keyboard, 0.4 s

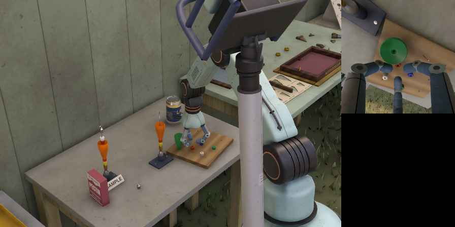R 67 1068 1526, 0 100 0, 63 0 77, 26, tips 0 -21 133, 18 10 133, -18 10 133. Base. Camera 1119, -1 52 85, 100 2 0

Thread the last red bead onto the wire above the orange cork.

> d1 f2 x1
